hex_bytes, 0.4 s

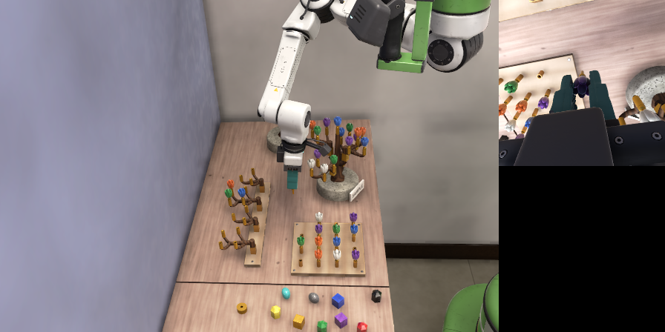R 29 995 1232, -8 100 1, 12 0 99, 20. Base. Camera 1149, -6 60 80, 100 10 0

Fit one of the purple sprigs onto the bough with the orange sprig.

C499BD86981D7CF605FFF800800800
